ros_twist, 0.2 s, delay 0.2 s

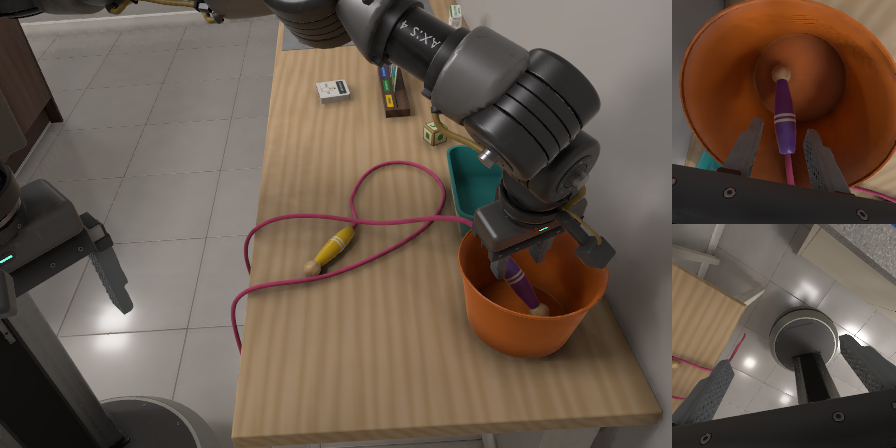R 454 58 263, 0 0 -100, 0 -100 0, 110. L 621 523 98, -11 25 -96, -47 -87 -17, 43. Camera 813 35 610, -54 51 -67, 73 68 -6

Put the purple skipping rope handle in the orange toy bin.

right_twist: {linear: {x: 0.000, y: 0.000, z: 0.000}, angular: {x: 0.00, y: 0.00, z: 0.00}}
right_gripper: {position: 0.110}
left_twist: {linear: {x: 0.010, y: -0.035, z: 0.154}, angular: {x: 0.00, y: 0.00, z: 0.00}}
left_gripper: {position: 0.044}
